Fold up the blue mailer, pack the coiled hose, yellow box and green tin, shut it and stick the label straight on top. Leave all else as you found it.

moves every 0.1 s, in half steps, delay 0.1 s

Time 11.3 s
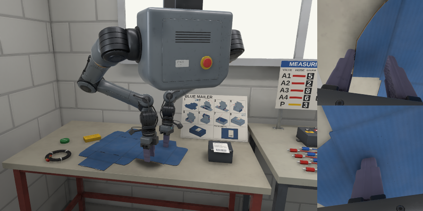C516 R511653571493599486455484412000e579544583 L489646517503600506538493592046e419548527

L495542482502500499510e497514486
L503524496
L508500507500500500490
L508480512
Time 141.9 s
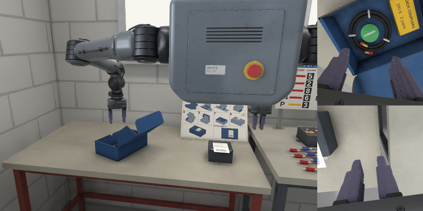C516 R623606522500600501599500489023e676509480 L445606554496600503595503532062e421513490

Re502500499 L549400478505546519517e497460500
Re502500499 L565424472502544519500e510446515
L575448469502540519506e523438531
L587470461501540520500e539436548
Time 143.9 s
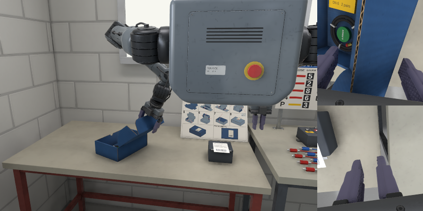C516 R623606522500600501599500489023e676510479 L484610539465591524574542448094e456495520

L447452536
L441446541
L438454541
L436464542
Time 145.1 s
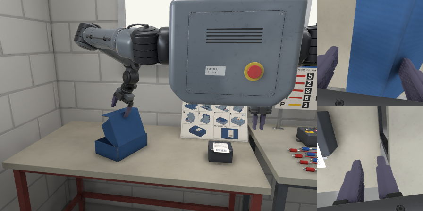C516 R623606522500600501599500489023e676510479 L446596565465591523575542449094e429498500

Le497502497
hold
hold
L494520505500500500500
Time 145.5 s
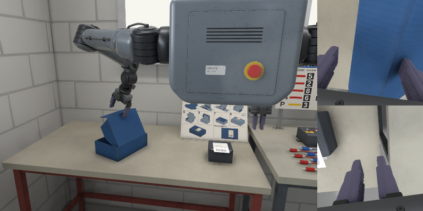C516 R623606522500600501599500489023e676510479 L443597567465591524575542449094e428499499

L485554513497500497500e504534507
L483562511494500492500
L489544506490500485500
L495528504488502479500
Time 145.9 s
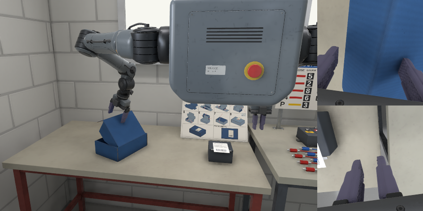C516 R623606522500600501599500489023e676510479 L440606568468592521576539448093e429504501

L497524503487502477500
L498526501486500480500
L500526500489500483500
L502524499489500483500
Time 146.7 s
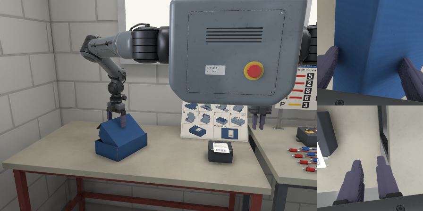C516 R623606523500600501599500489023e676510479 L440619569498600502582503443094e432510504

L505526496482500476474
L503516497482500476500
L503512497485500479500
L502510499490500485500
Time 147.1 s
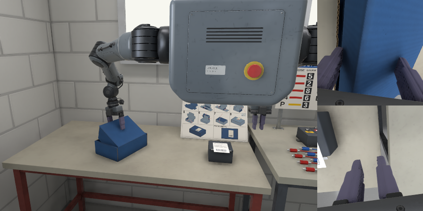C516 R623606523500600501599500489023e676510480 L441623568514599490581483444081e440516510

L500508500
L500508500497500497500
L500512500496500495500
L497516500496500495500
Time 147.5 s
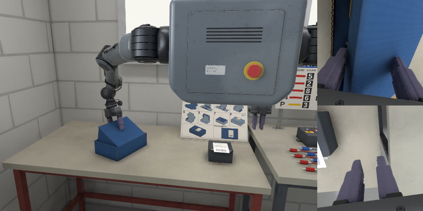C516 R623606523500600501599500489023e676510480 L441625568522596485579473445068e446520514

L497518500497500497500
L493524501496498495500
L490524503495498494521
L489516509501500504500e538540505
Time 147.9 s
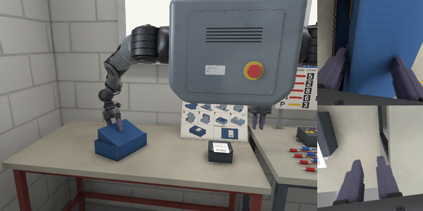C516 R623606523500600501599500489023e676510480 L440629569528594482578467447069e454527516

L483510511510502518500e502502499
L479506509515500524500e453468487
L484502506517500527500e414456468
L492498506517502527500e413462458
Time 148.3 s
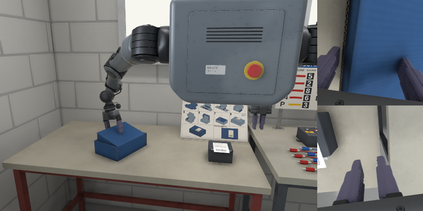C516 R623606523500600501599500489023e676510479 L437630570516598489581480445090e454529516

L495502507519500529500
L497508505519500526500
L498510504517500520500
L500512503511500514500
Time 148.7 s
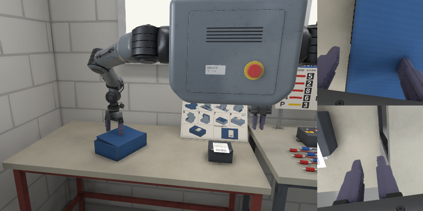C516 R623606522500600501599500489023e676510479 L436631571496600502582505443090e438523507

L501510502506500511500
L503508500506500508500
hold
hold
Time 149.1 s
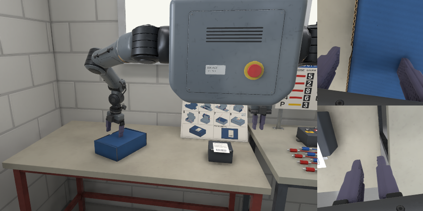C516 R623606523500600501599500489023e676510479 L436633571489599508581514444089e436523505

Le500508500
hold
hold
L500488500
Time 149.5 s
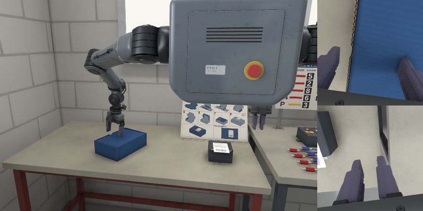C516 R623606522500600501599500489023e676510479 L436633572489599508581514443089e435523504

L500470500
L498446501
L505434496
L539448478496500498500
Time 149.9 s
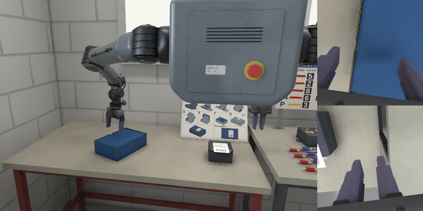C516 R623606522500600501599500489023e676510479 L436624571489599508581514444090e433520503

L576470460495500497500
L595480452495500494500
L594480451495500494500
L593480452495500494500
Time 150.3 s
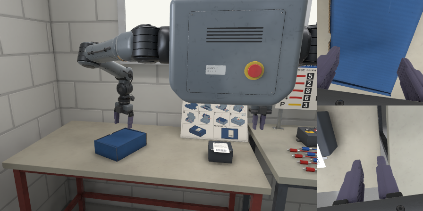C516 R623606522500600501599500489023e676510479 L450617564491599506582510443090e429516500

L594482454495500494500
L594482454495500494500
L593480452495500494500
L593480452495500494500e518498519
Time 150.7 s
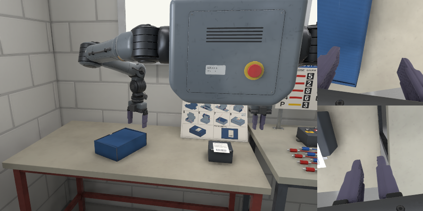C516 R623606522500600501599500489023e676510479 L474612552496600503582505443090e430516501

L588482456495500494500e519496520
L554488474496500495500
L516496492
hold
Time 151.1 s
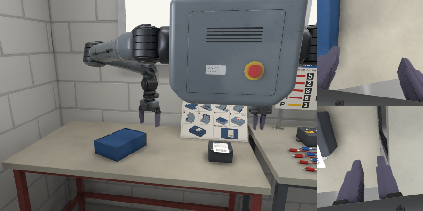C516 R623606522500600501599500489023e676510479 L489609545500600500582500443090e433516504

hold
hold
hold
B503501498
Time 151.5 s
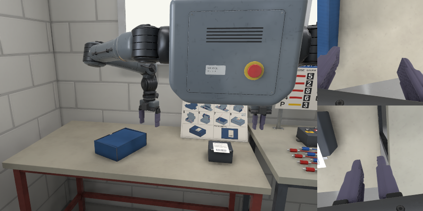C516 R623606522500600501599500489023e676510479 L489609545500600500582500443090e433516504

B511505492
B521510483
B532515474
B541519467
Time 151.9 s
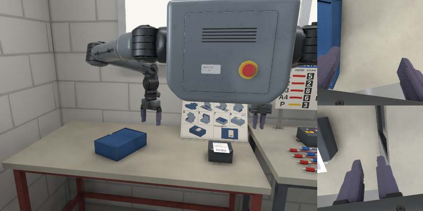C516 R625606526500600501599500486023e676510481 L491609553500600500580500440090e434516512

B549521461
B554523457
L501500501 B557524455
B557525454
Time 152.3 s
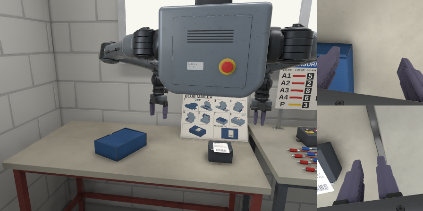C516 R632606540500600501596500474023e677510488 L503609584500600500572500431090e440516548

B556524455
B552522458
B546520463
B538517470
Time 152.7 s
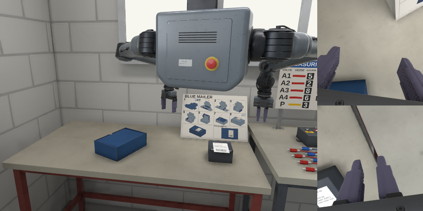C516 R642606555500600501592500461023e679510497 L519609615500600500562500421090e453516588

B529513477
B518508485
B508504493
hold
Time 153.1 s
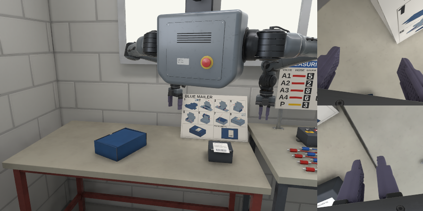C516 R647606561500600501589500455023e681510501 L529609629500600500557500418090e463516610

hold
hold
hold
hold
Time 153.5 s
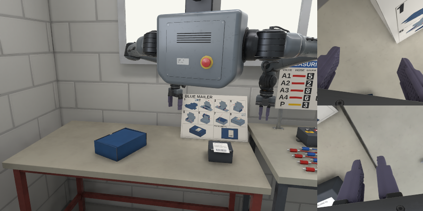C516 R647606560500600501589500455023e681510501 L528609628500600500557500418090e463516610

hold
E495501
E478504
E451508
E420513
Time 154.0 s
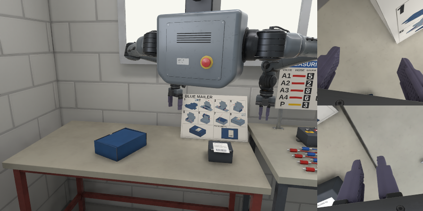C516 R647606560500600501589500455023e681510501 L528609628500600500557500418090e463516610

E392517
E368521
E352524
E345526
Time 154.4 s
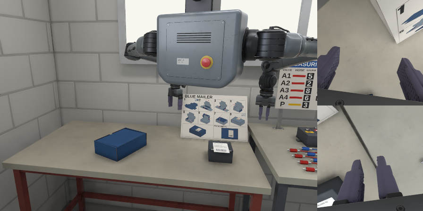C516 R647606560500600501589500455023e681510502 L528609628500600500557500418090e463516610

E346525
E356523
E374520
E400516
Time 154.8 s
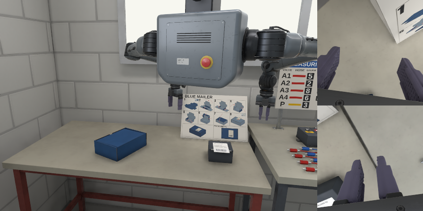C516 R647606560500600501589500455023e681510502 L528609628500600500557500418090e463516610

E432512
hold
hold
hold
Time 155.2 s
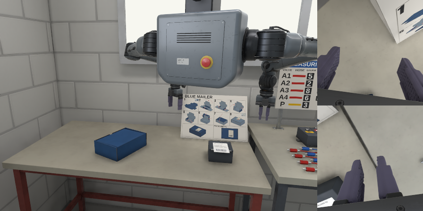C516 R647606560500600501589500455023e681510502 L528609628500600500557500418090e463516610

hold
hold
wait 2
L532500459484512502493e535482516
L564500418472524503485e574466530
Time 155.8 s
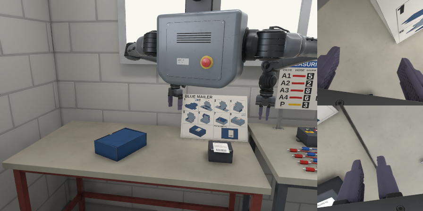C516 R647606560500600501589500455023e681510502 L529609627500600498556499417090e463516610

L576498406470526502500e590466531
L572498406466526501477e593476523
L569496406464526500500e587494514
L574496405466524497493
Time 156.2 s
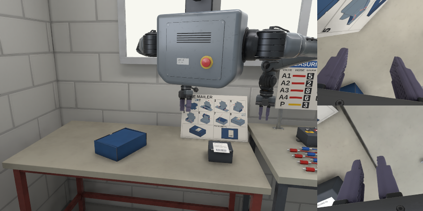C516 R647606560500600500589500455023e681510502 L543609609496597477540481411066e481509616

L573498404466524497500
L573496407466524494492
L574496410465524491500
L572500409465522491492
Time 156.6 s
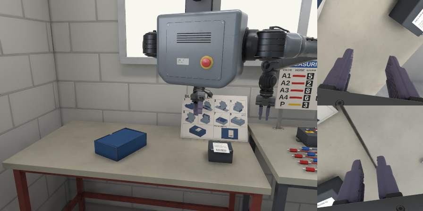C516 R647606560500600501589500455023e681510502 L562608585491587451520453414051e499514617

L570510408463520490500
L569520409464520489492
L568534415466518487500
L561550423466516487497
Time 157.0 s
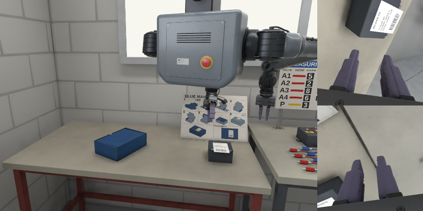C516 R647606560500600501589500455023e681510502 L578611565488571431502430428035e518523613

L541574445472514489500
L521586471481510490500
L508556491
L503518499499500497500
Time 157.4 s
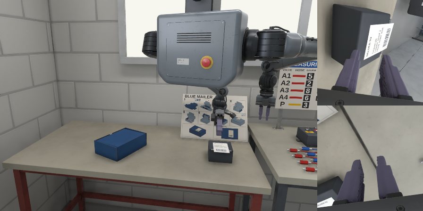C516 R647606560500600500589500455023e681510502 L585625555485558420491418443032e536536601

hold
hold
L497520476500500500496
L494538451499500502494
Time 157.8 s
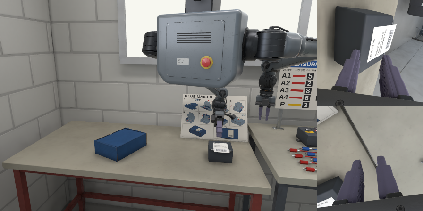C516 R647606560500600501589500455023e681510502 L586627555486558420490418443032e537537600

L491534437
L490520443
L491502448
L493496464496500499472
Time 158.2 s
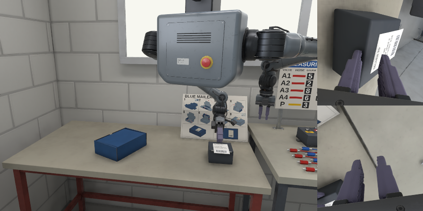C516 R647606561500600501589500455023e681510502 L584634545486559420490419442028e535543598

L498494482
hold
hold
hold
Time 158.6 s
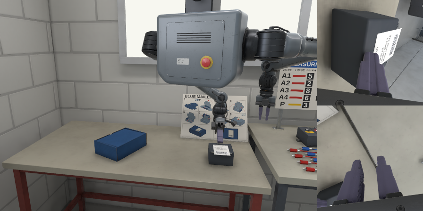C516 R647606560500600501589500455023e681510501 L584633541486558419490418443000e534544598

hold
hold
hold
R478504457 L499488504
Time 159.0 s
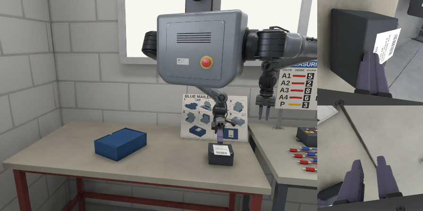C516 R647606560500600501589500455023e681510501 L584633541486557419490418443000e534544598

R455510415 L502472508
R446514400 L501452506
R452510409499500502500 L501440503
R471506445 L501458506
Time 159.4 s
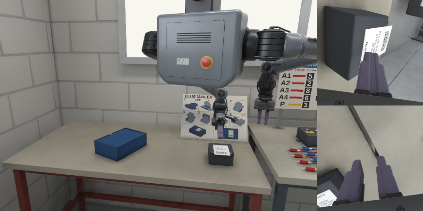C516 R639608545500600501589500455023e683512494 L584627542486557419490418443000e532541601

R490502482
hold
hold
hold
hold
